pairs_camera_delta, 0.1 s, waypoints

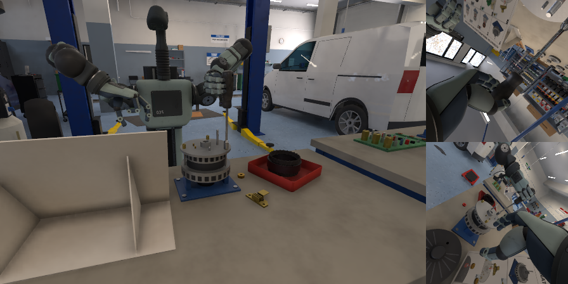R -223 -64 615, 21 91 35, 96 -26 12, 53, tips 13 7 104, 20 72 105, 6 72 106, -8 34 55. L 41 -151 604, 65 27 -71, 76 -21 62, 25, tips 14 -20 104, 19 -58 106, 4 -59 106, -10 -60 102. Base. Camera 384, 1 -95 -33

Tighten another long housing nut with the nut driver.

R: position x=+0 y=+0 z=+0 grip=+1 thumb thumb_x=+0 thumb_y=+0 thumb_z=+0 index index_x=+0 index_y=+0 index_z=+0 middle middle_x=+0 middle_y=+0 middle_z=+0 ring ring_x=+0 ring_y=+0 ring_z=-1 | L: position x=-2 y=-1 z=-2 rotation rx=-0.3 ry=+1.1 rz=+0.4 grip=-15 thumb thumb_x=+2 thumb_y=-33 thumb_z=-14 index index_x=-2 index_y=+19 index_z=-6 middle middle_x=+0 middle_y=+10 middle_z=-4 ring ring_x=+0 ring_y=+5 ring_z=-1
